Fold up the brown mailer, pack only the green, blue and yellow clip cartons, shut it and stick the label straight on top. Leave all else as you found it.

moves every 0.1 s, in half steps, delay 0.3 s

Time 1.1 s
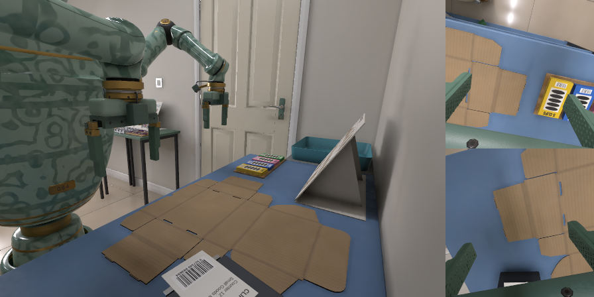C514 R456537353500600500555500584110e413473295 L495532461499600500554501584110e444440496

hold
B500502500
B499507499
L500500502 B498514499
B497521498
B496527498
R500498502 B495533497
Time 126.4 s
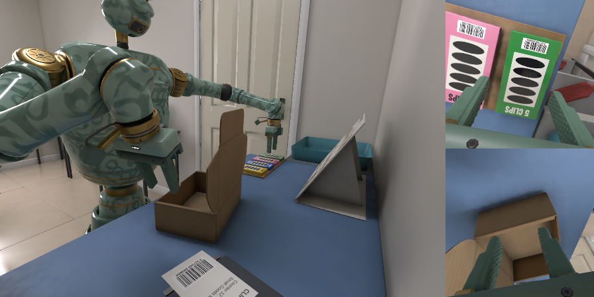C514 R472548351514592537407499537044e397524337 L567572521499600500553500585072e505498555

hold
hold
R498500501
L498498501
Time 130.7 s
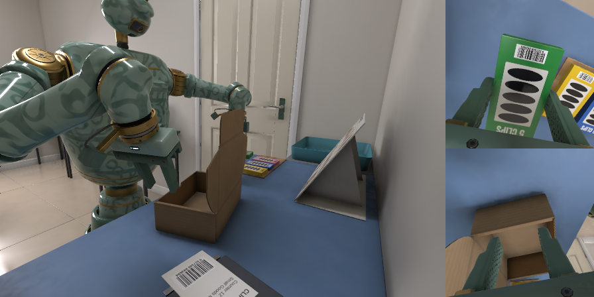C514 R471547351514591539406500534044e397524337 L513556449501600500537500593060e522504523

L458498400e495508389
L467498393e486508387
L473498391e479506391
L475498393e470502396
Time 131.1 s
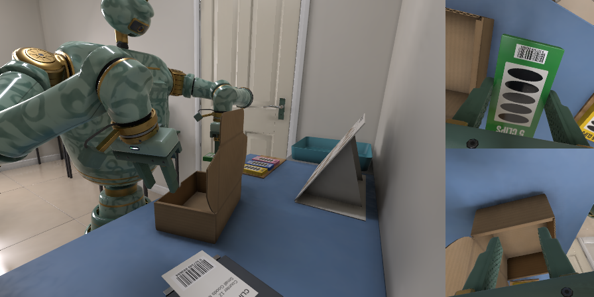C514 R471547351514591539406500534044e397524337 L500556430499600500533500594060e525504501

L476502394497500499500e463504401
L477510398e457510409
L483544424e459534435
L490578455e465556467
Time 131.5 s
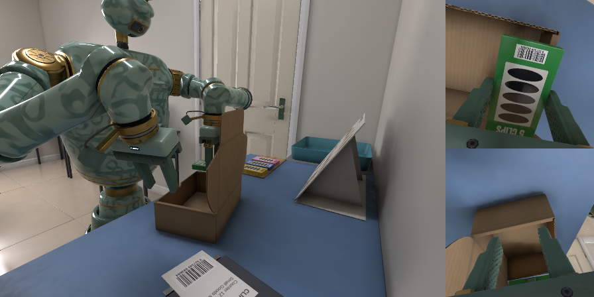C514 R471547351514591539406500534044e397524336 L494556407499600501533499594060e521505478

L496594480e472566490
L500590492e475560499
L502574499e480548504
L503552501e487534506
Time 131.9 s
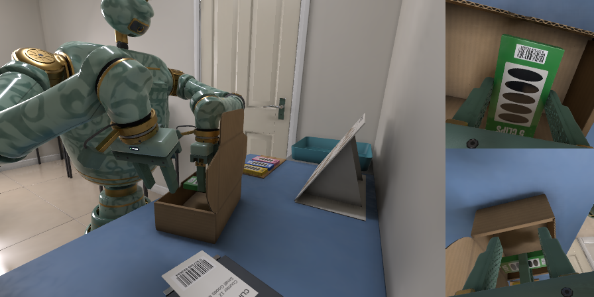C514 R471547351514591539406500534044e397524336 L490567393500600501533499594060e512511463

L503528503
L501510502500500500500
hold
hold
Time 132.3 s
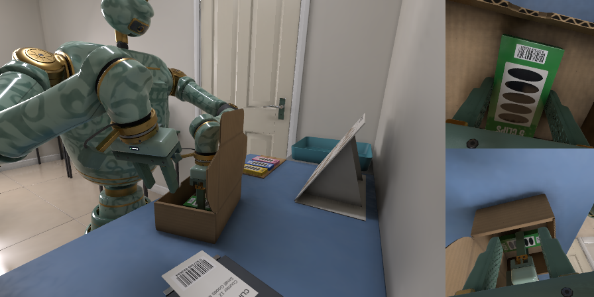C514 R471547351514591539406500534044e397524337 L490580392500600500533500594060e508521463

L501502502500500500514
hold
hold
hold
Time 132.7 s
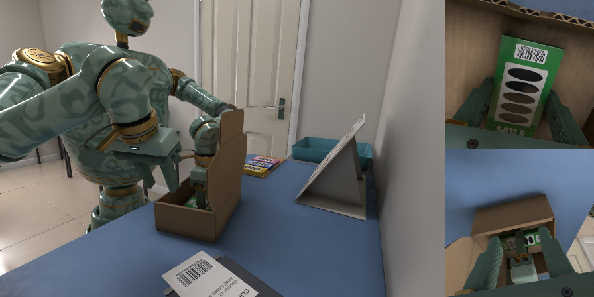C514 R471547351514591539406500534044e397524336 L490581392500600500533500594060e507521463

L501474502
L501430504
L502398506
L502390512
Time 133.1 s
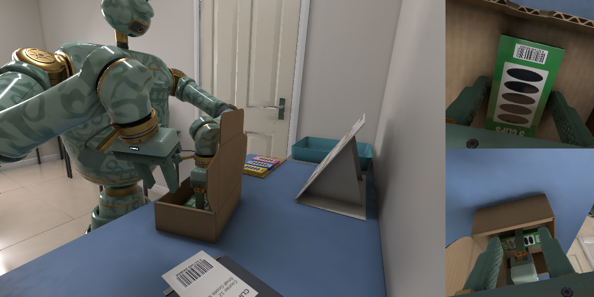C514 R471547351514591539406500534044e397524336 L490581392500600500533500594074e507521463

L507408536
L514442573
L521474600e547486590
L522488611e540496601
